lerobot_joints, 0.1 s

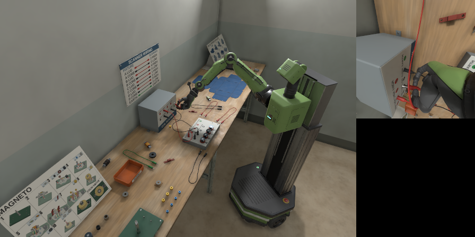R joints -30 124 100 4 -66, 623 -399 148, 96 27 0, 1 -3 -100, 0, tips 17 34 107, 24 54 109, 7 45 62, -10 44 55. Torso joints 533. Base. Camera 1072 859 1059, -27 -75 -61, -94 35 -1
{"j1.pos": -30.0, "j2.pos": 123.8, "j3.pos": 100.1, "j4.pos": 3.9, "j5.pos": -66.2, "grip.pos": 0, "thumb_x.pos": 16.5, "thumb_y.pos": 34.4, "thumb_z.pos": 107.4, "index_x.pos": 23.5, "index_y.pos": 54.3, "index_z.pos": 109.1, "middle_x.pos": 6.7, "middle_y.pos": 44.9, "middle_z.pos": 62.1, "ring_x.pos": -10.0, "ring_y.pos": 43.5, "ring_z.pos": 55.2, "t1.pos": 533.2, "forward.pos": 0.0, "left.pos": 0.0, "turn_left.pos": 0.0}

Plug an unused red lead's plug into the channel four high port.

{"j1.pos": -30.0, "j2.pos": 123.8, "j3.pos": 100.2, "j4.pos": 3.9, "j5.pos": -66.2, "grip.pos": 0, "thumb_x.pos": 18.5, "thumb_y.pos": 45.5, "thumb_z.pos": 101.9, "index_x.pos": 21.1, "index_y.pos": 44.5, "index_z.pos": 102.9, "middle_x.pos": 6.7, "middle_y.pos": 45.0, "middle_z.pos": 62.0, "ring_x.pos": -9.9, "ring_y.pos": 43.1, "ring_z.pos": 55.6, "t1.pos": 533.2, "forward.pos": 0.0, "left.pos": 0.0, "turn_left.pos": 0.0}
